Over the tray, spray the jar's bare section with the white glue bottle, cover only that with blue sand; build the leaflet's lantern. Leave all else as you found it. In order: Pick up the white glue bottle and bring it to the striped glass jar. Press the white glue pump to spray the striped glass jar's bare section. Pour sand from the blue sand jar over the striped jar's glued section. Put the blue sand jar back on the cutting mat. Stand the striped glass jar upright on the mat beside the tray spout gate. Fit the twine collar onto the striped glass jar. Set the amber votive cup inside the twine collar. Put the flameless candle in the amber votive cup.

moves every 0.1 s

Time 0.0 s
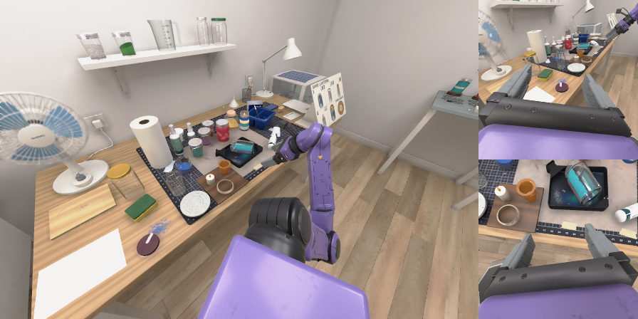C542 R532609377446573542552490585094e565632298 L416587252518507598594528481094e426566118 E433542

hold
R500497500 L500497500
R500490500e500491500 L500490500e500491500
R500481500e500481500 L500481500e500482500
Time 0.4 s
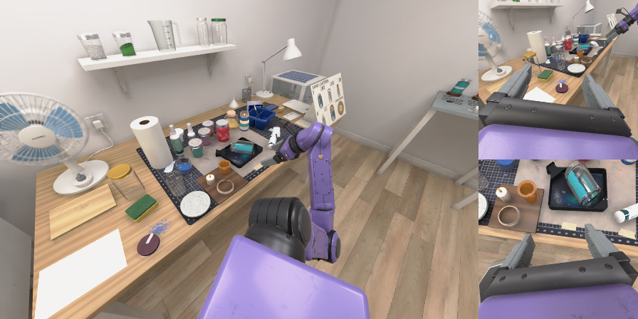C542 R532609377446573542552490585094e566632298 L417587252518507598594528481094e427567118 E433542

R500474500e500475500 L500474500e500475500
R500473500e501474501 L500473499e501474500
R500474500e501475501 L500475500e501475500
R500480500e499478497 L500480500e499477500
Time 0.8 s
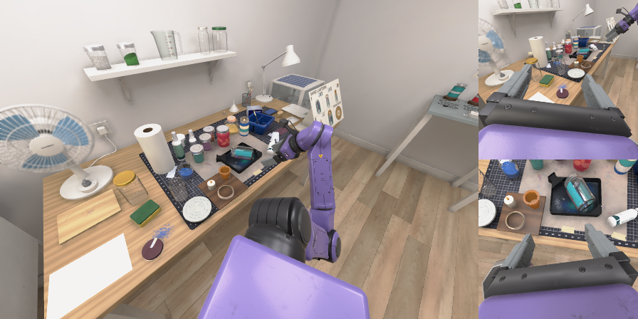C542 R532608377446573542552490585094e566632299 L416586252518507598594528481094e427567118 E433542

R500489500e498487497 L500489500e499486501
hold
hold
hold
hold
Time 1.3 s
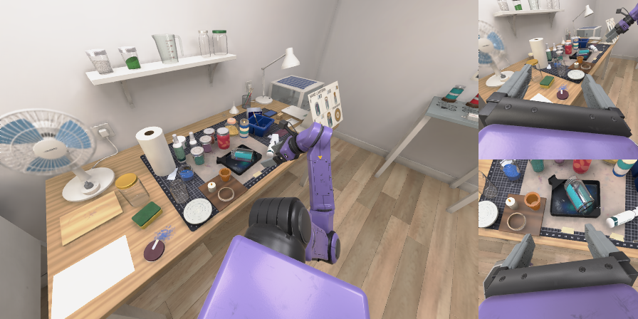C542 R532609377446573542552490585094e565632298 L416587252518507598594528481094e426566118 E433542

hold
B500500497
B500500492
B500500486
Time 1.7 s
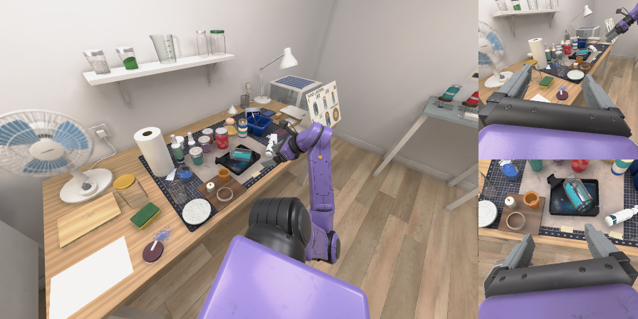C542 R532609377446573542552490585094e565632298 L416587252518507598594528481094e427566118 E433542

B500500480
B500500474
R501500500 B500500469
L500500501 B500500463
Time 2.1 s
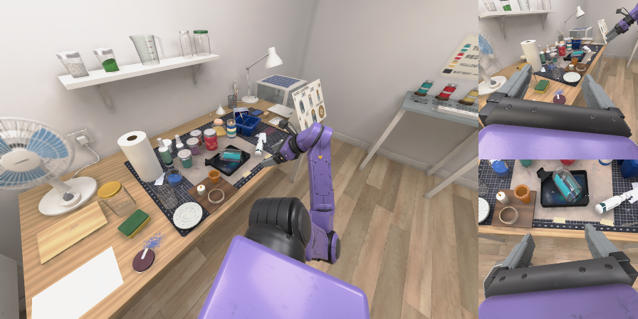C542 R532609377446573542552490585094e565631299 L416587252518507598594528481094e428566117 E433542

B500500458
R501500500 B500500453
B500500448
B500500443
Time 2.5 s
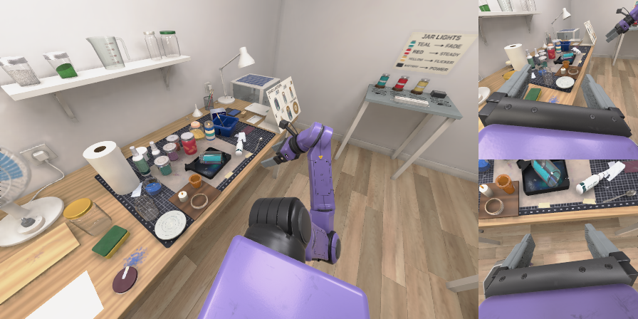C542 R532609377446573542552490585094e564631299 L416588252518507598594528481094e429566116 E433542

B500500438
B500500434
B500500431
R501500500 B500500428
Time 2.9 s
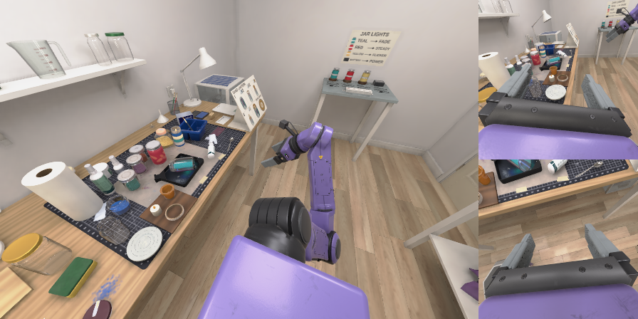C542 R532609377446573542552490585094e564631299 L416588252518507598594528481094e429566116 E433542

B500500425
B500500421
L501500501 B500500419
B500500417
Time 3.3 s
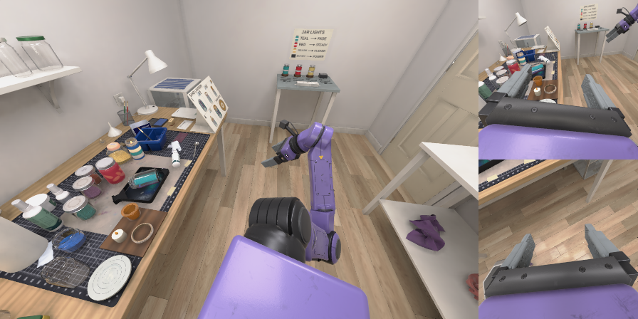C542 R533609377446573542552490585094e563631299 L417588252518507598594528481094e429566116 E433542

B500500416
B500500414
B500500414
B500500413
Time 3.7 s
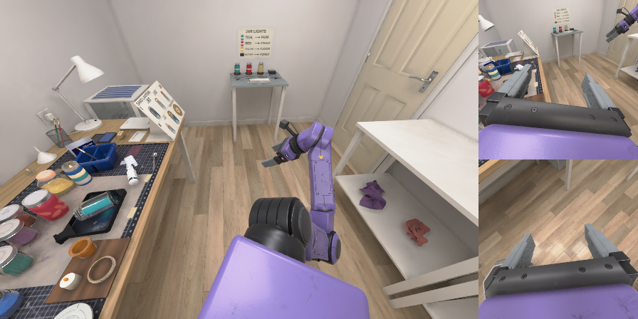C542 R533609377446573542552490585094e563631299 L417588252518507598594528481094e429566116 E433542

B500500413
B500500414
B500500415
B500500416
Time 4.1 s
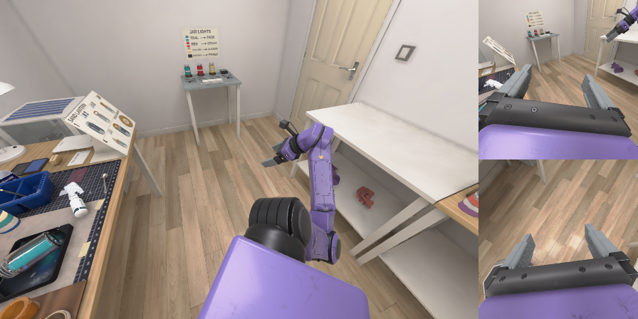C542 R533609377446573542552490585094e563631299 L417588252518507598594528481094e429566116 E433542

B500500418
B500500420
B500500423
B500500425
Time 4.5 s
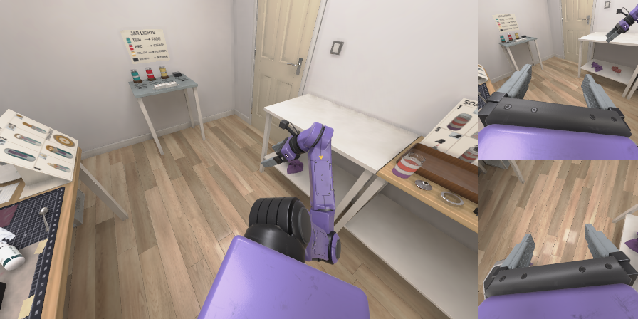C542 R533609377446573542552490585094e564631299 L417588252518507598594528481094e429566116 E433542

B500500429
B500500433
B500500437
L500500499 B500500441
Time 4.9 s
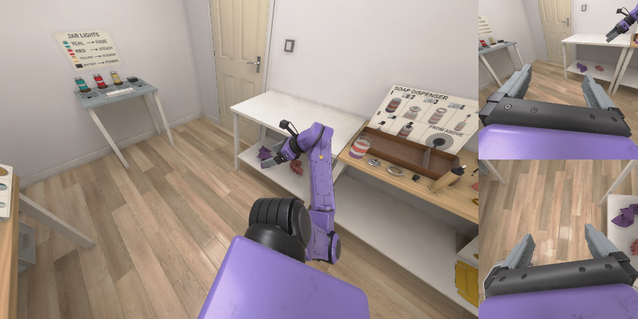C542 R533609377446573542552490585094e564631299 L417588252518507598594528481094e428566116 E433542

B500500445
R499500499 B500500450
B500500455
R499500500 B500500461
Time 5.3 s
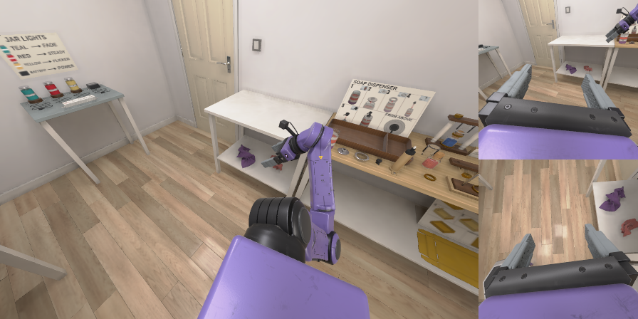C542 R532609376446573542552490585094e564631298 L417588252518507598594528481094e428566117 E433542

L499499499 B500500466
B500500472
B500500477
B500500483
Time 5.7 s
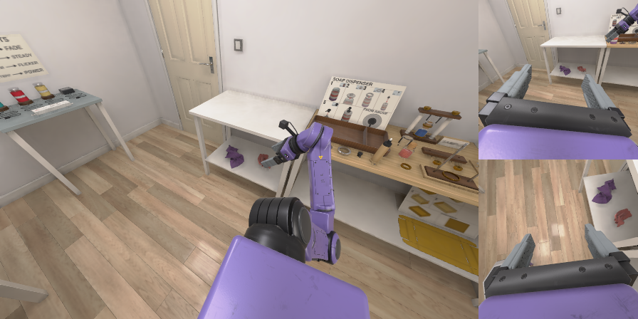C542 R532609377446573542552490585094e565631298 L416587252518507598594528481094e427566117 E433542

R499499500 B500500489
hold
R499500500 B503500499
B509500500
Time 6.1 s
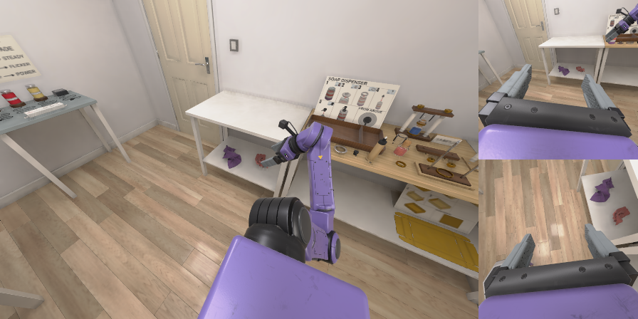C542 R532609377446573542552490585094e565632298 L416587252518507598594528481094e426566118 E433542

L499501500 B517500500
B525500501
B532500501
B539500501
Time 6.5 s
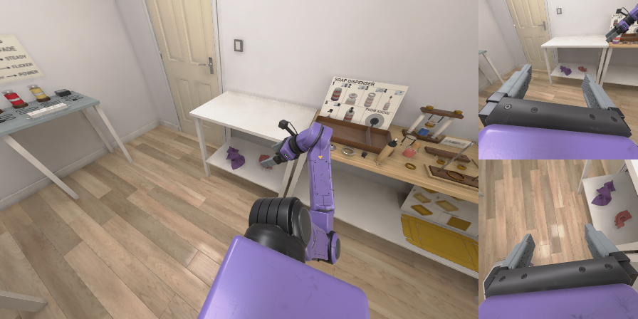C542 R532609377446573542552490585094e567632297 L416587252517507598594528481094e428566117 E433542

R499500500 B545500501
B551500501
B556500500
B561500500
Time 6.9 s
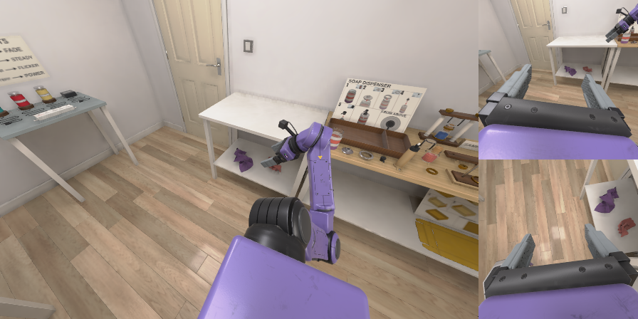C542 R532609377446573542552490585094e568632297 L416587252517507598594528481094e429566117 E433542

B565500501
B568500501
B570500501
B572500501
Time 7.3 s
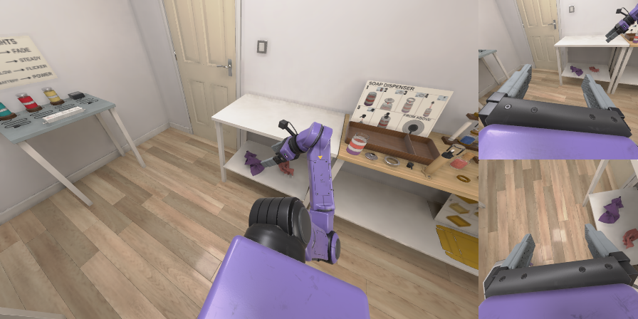C542 R532609377446573542552490585094e569632296 L416587252518507598594528481094e430566116 E433542

B573500501
B572500501
B570500501
B569500501
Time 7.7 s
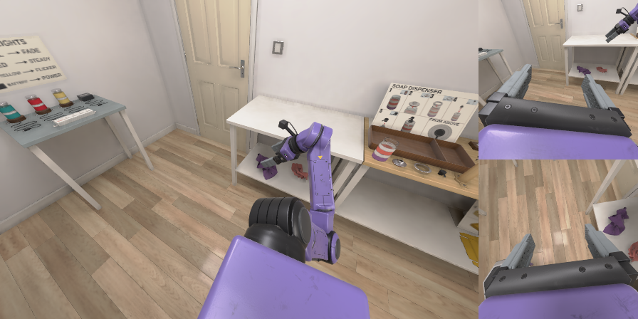C542 R532609377446573542552490585094e569632296 L416588252518507598594528481094e430566116 E433542

B566500500
B562500500
B558500501
B553500501
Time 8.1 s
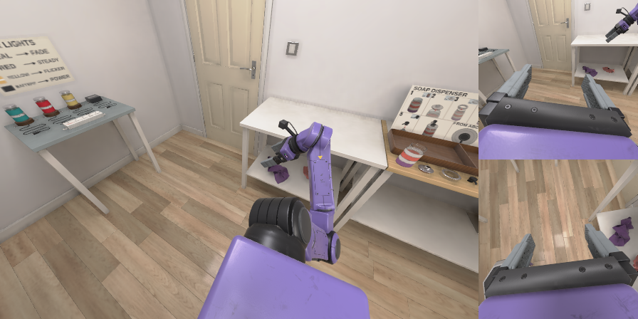C542 R532609377446573542552490585094e568631296 L417588252518507598594528481094e429566117 E433542

B547500500
B541500500
B534500500
B527500501
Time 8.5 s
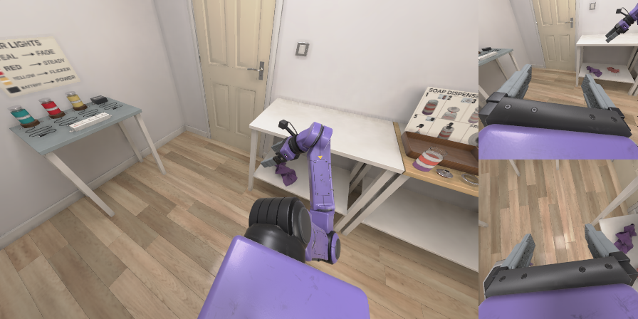C543 R532609376446573542552490585094e567631297 L417588252518507598594528481094e428566117 E433542

B520500500
B512500500
hold
B500500504
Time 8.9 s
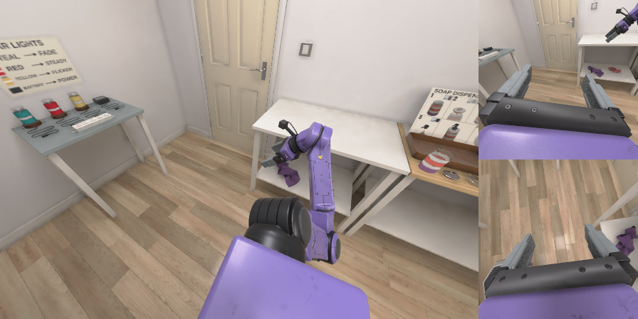C542 R532609377446573542552490585094e566631298 L417588252518507598594528481094e427566118 E433542

B500500510
B500500518
B500500524
L499500499 B500500531
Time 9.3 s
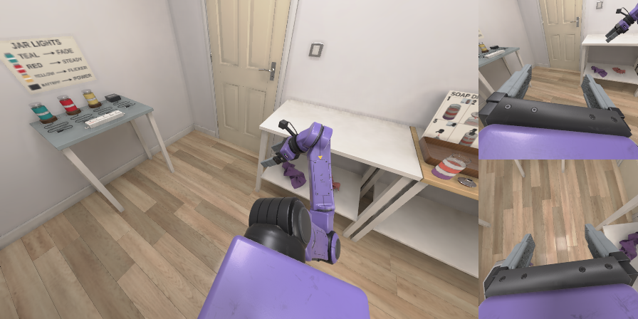C542 R532609377446573542552490585094e567632297 L417588252518507598594528481094e425566119 E433542

R500499500 B500500537
B500500544
R499500500 B500500549
B500500555
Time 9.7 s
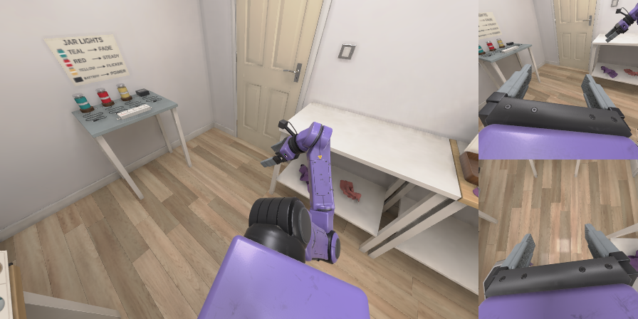C542 R532609377446573542552490585094e567631297 L416587251518507598594528481094e425566119 E433542

R499500500 B500500560
B500500565
L500500499 B500500569
B500500572
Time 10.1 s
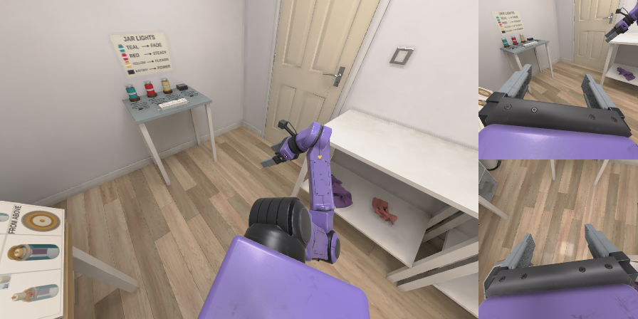C542 R531609377446573542552490585094e567632297 L416587251518507598594528481094e424566120 E433542

B500500576
B500500579
R499500499 B500500582
B500500583
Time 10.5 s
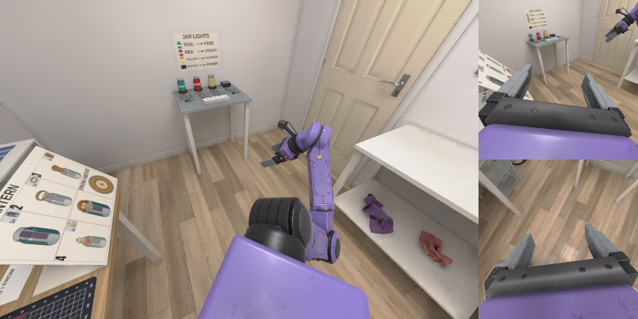C542 R531609377446573542552490585094e568632296 L416587251518507598594528481094e423566120 E433542

B500500585
B500500585
B500500586
B500500585
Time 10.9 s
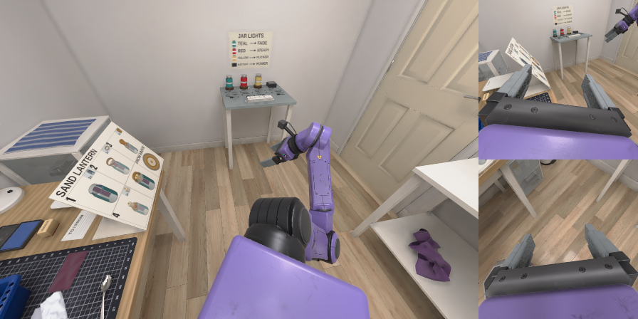C542 R531609377446573542552490585094e568632296 L416587251518507598594528481094e423566120 E433542

B500500585
B500500583
B500500581
B500500578
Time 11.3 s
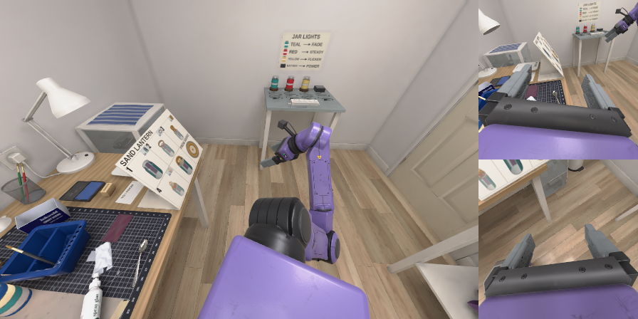C542 R531609377446573542552490585094e568632296 L416587251518507598594528481094e424566120 E433542

B500500575
B500500571
B500500566
R501500500 B500500562
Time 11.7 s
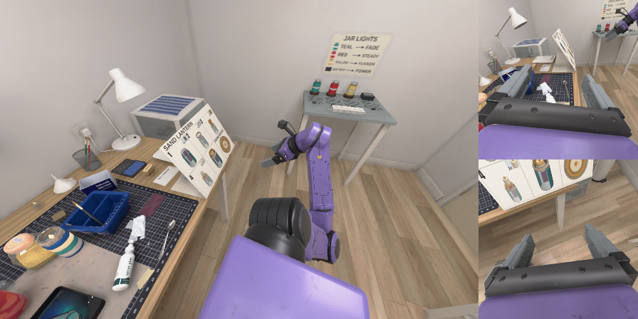C542 R531609377446573542552490585094e567632297 L416587251518507598594528481094e424566120 E433542

B500500557
B500500552
B500500546
B500500540
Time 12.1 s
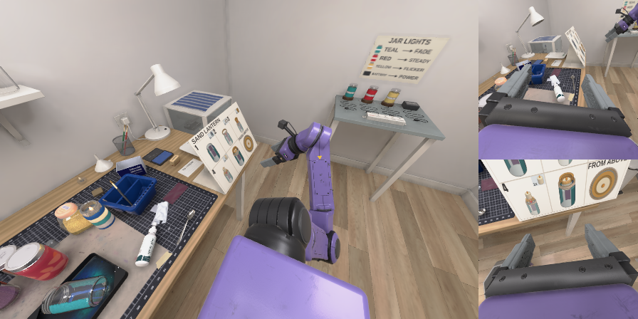C542 R531609377446573542552490585094e566632297 L416587251518507598594528481094e425566119 E433542

R501500500 L500500501 B500500534
B500500528
B500500521
B500500514
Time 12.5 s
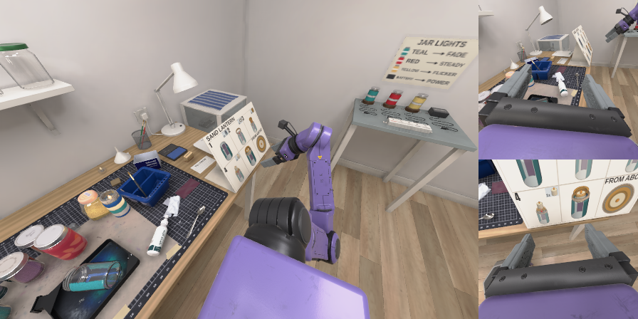C542 R532609377446573542552490585094e566632298 L416587251518507598594528481094e426566118 E433542

R501500500 L501500501 B500500507
hold
hold
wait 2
E502500
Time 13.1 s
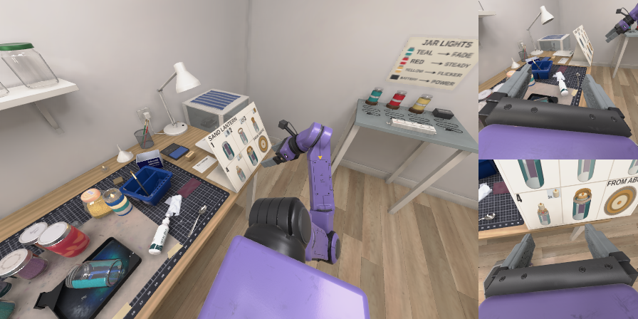C542 R532609377446573542552490585094e565632298 L417587252518507598594528481094e426566118 E433542

E517502
E542506
E575511
E606515
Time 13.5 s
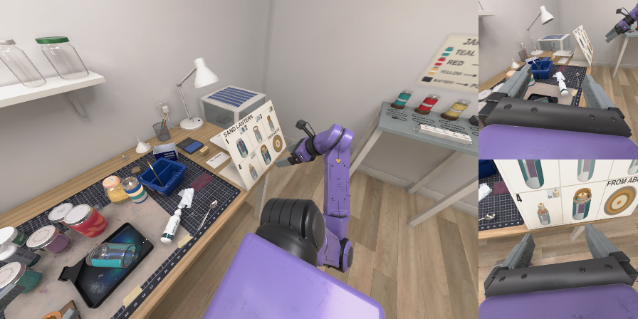C544 R553609371453573549564490576094e575631288 L421587264532507595590528468094e411566130 E442543

E631519
E648521
E655522
E652521
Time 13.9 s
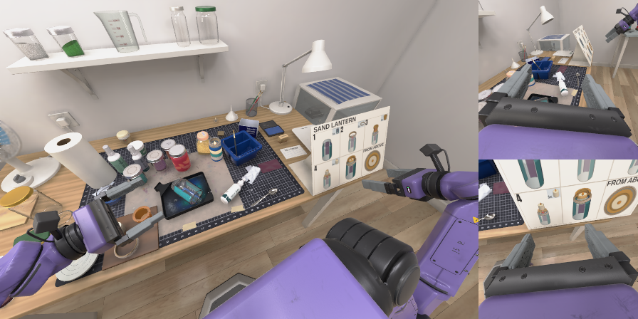C549 R623607318488573567596490527094e595629237 L454585304579507560557528422094e371564199 E476548

E638520
E616516
E585512
E551507
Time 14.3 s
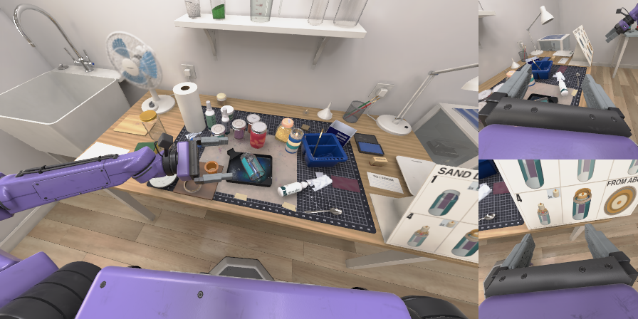C553 R651606243525573564596490474094e585628189 L498584318599507511509528404094e373562271 E507553

hold
hold
hold
hold
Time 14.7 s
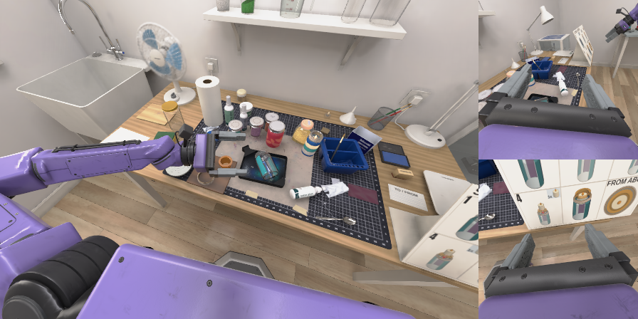C554 R651605231530573561594490466094e581628182 L506584318600507503501528404094e377562282 E512553

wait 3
R500499500
R500496501502501500500
R500491502504502500500
R500485503506504500500
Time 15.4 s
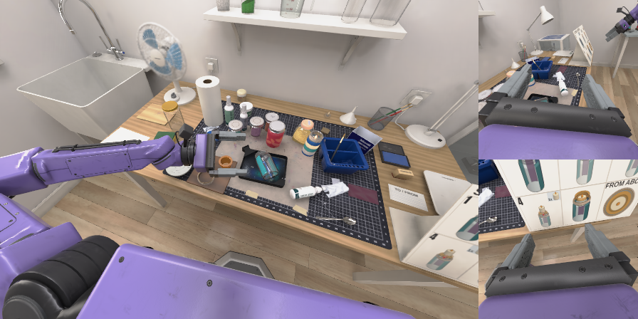C554 R651603231531571563593491464094e581628183 L506584318600507503501528404094e377562282 E512553

R500479504508505500500
R499474503511506499500
R498470502514507499500e513509522
R497466501516508500500e515509526
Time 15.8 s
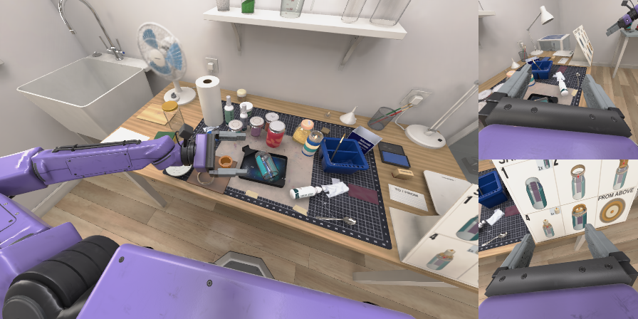C554 R651593232537561570589497455094e585630188 L506584319600507503501528404094e377562282 E512553

R495461500519508501500e518507528
R493458497521509501500e519505529
R490456492524510501500e520504532
R487455488526510502500e522502535
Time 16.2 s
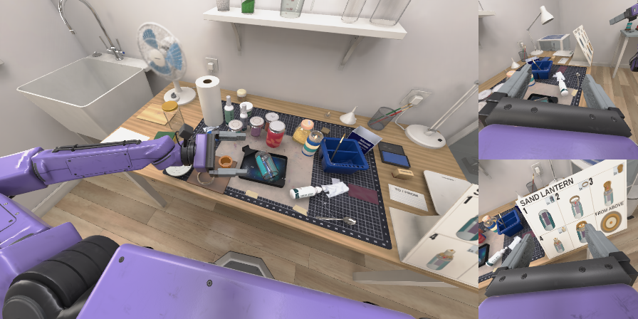C554 R648577230546540579583512446094e592633199 L506584318600507503501528404094e377562282 E512553

R484455484529510503500
R482457479533509505500
R481463475537509507500
R482472472541507510500e515497546
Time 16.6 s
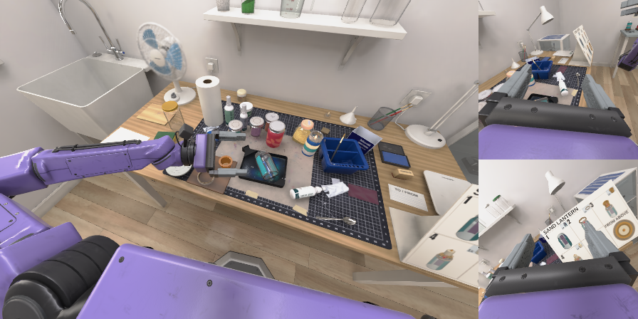C554 R641562222555507583574542448094e601632213 L506584319600507503501528404094e377562282 E512553

R486482471546504514500e509498550
R489490470550501516500e503497554
R491496470554497518500e500494558
R491501470557493518500e498490560
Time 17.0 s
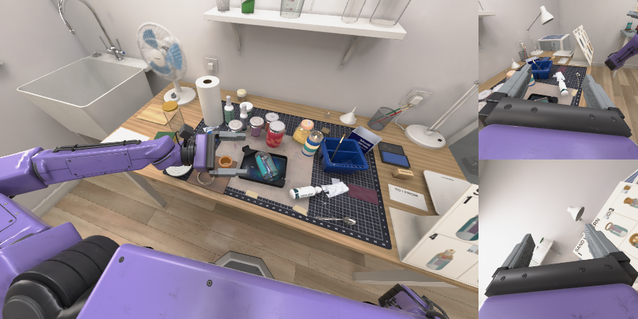C554 R636558211558465573561579489094e603631233 L506584319600507503501528404094e377562282 E512553

R490506470559489517500e497484561
R488511469560485515500e497478561
R487515470562482513500e496470559
R485518470563478509500e497465557
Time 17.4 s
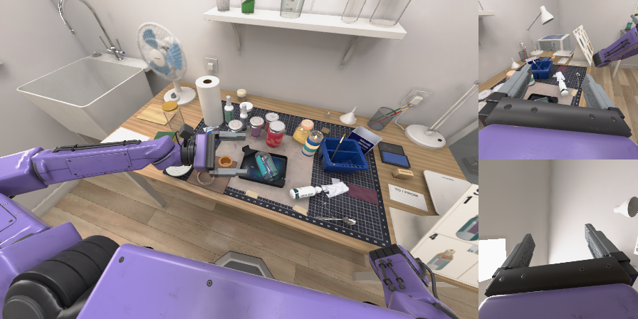C554 R631563199557429541540568562094e602623255 L506584318600507503501528404094e377562282 E512553

R484522473563475505500e497459553
R483526475562473501500e497454548
R482530478562471496500e496448544
R481533482561471491500e495444539
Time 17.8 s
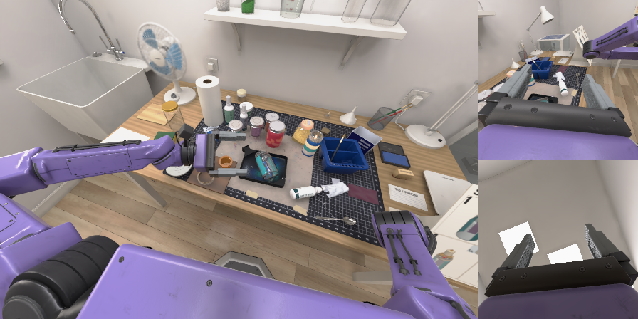C554 R625573190550414493509498600094e601606274 L506584318600507503501528404094e377562282 E512553

R481537487560471487500e494441535
R481540493558472482500e493440528
R481542498557474478500e491438522
R481544504556477475500e490437515
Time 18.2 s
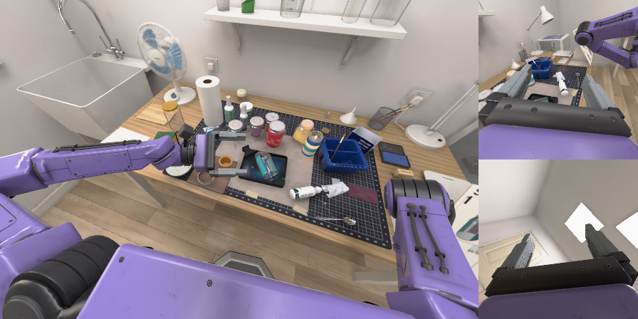C554 R617588188541426447468434567094e599584285 L506584318600507503501528404094e377562282 E512553

R481548512553480475500e490436511
R481554524549486482500e490439504
R482557540541491496500e491443499
R483554552531493510500e493452495
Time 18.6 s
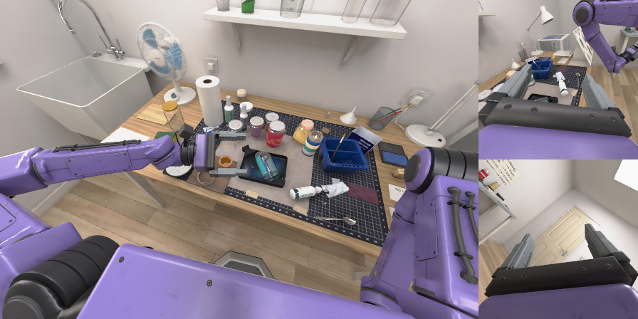C554 R610608199543461419448416513094e595561288 L506584318600507503501528404094e377562282 E512553

R483546559523492518500e495461493
R482536560518491520500e496467492
R480527559516490519500e497470491
R480519556514490517500e497472490
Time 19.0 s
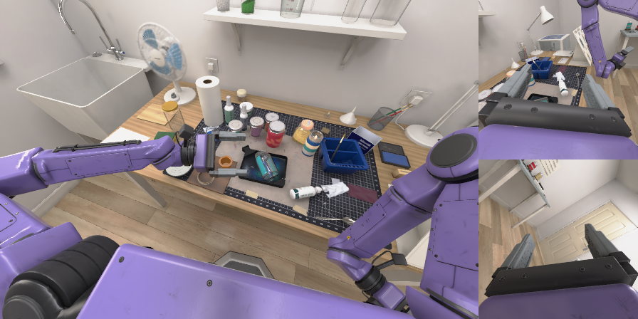C554 R603621221558493419470406486094e593547285 L506584318600507503501528404094e377562282 E512553

R480512553513490515500e496474490
R480506549512490513500e496476490
R481502544511490511500e497479491
R482499539510491510500e497482491
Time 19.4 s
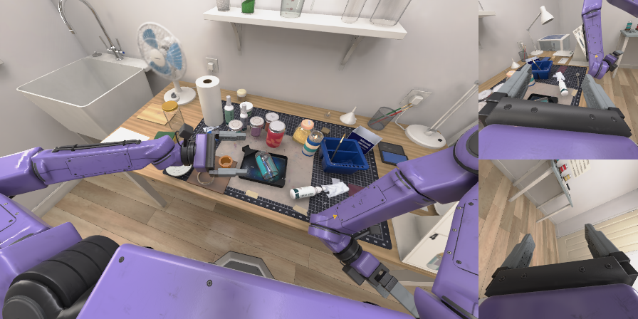C554 R596623239568516428488406468094e592538281 L506584318600507503501528404094e377562282 E512553

R484497533509492508500e497484492
R486496528507493507500e497487493
R489496522505494505500e498490494
R491496517504496504500e498493495
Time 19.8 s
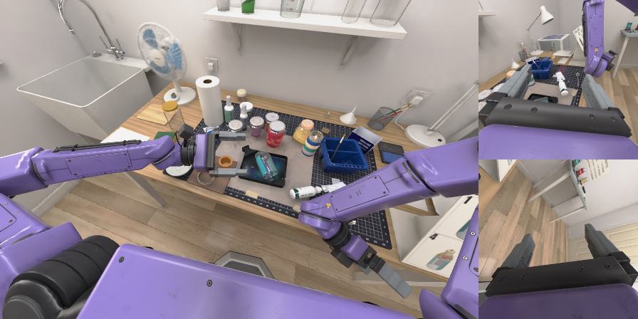C554 R591621250572528436499409459094e591532278 L506584319600507503501528404094e377562282 E512553

R494497511503497502500e499495497
R497498506
hold
hold
hold
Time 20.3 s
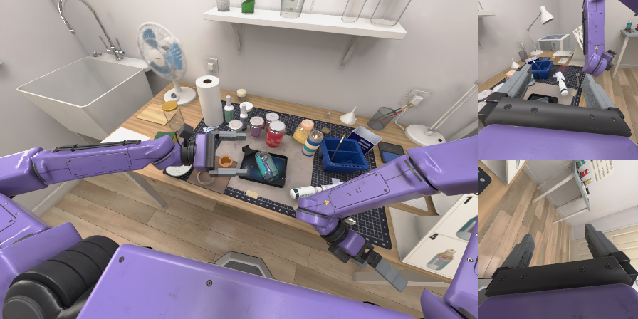C554 R589621252573530438501410457094e590531277 L506584318600507503501528404094e377562282 E512553

R498500505503498502500 L501501508495494501500
R497499511507495503500 L503502516490488503500
R496499516509494503500 L504503520488485504500
R495499517510494502497 L504503521488484505500
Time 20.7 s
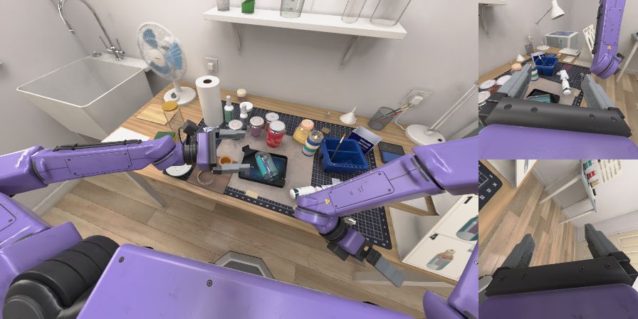C554 R588620255574536444506413451094e590529276 L507584323599511513511519402094e377561283 E512553

R495499517510495503500 L503505522488484506500
R495499517510495503500 L503505523489484508500
R495499517510495503500 L503506523489484509500
R495499518510495503497 L503507523490484509500
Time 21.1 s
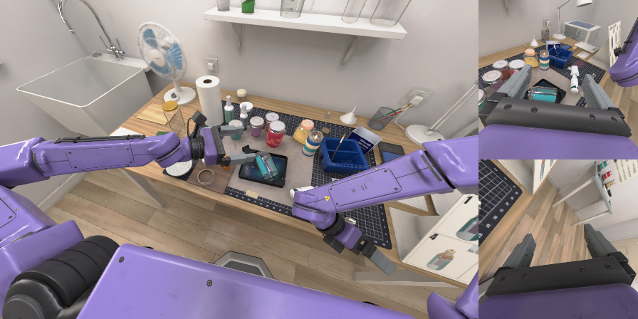C554 R587620262576546455512420441091e590526273 L508586332592523531530506405094e380557286 E512553

R495499518510496504500 L502508523491484510500
R494500519510497504500 L501509522491484510500
R494500519510497504500 L501508522492484511500
R494500519510497504500 L502509521492484511500
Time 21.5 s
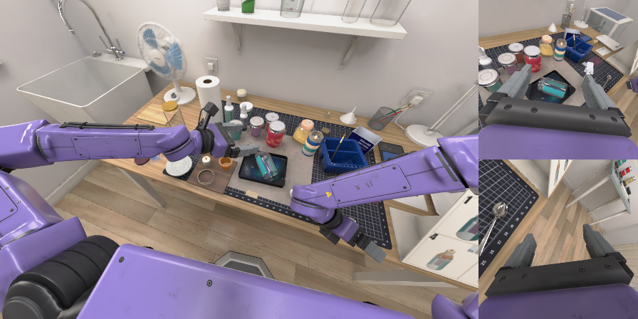C554 R584620269576555465519429432088e591524270 L509590340580539545549500413094e386549292 E512553

R493500520510498504500 L502509521492484511500
R493501520510498505496 L501510520492484511500
R493501521510499505500 L500510520492483511500
R492501521510499506495 L500510520492483511500
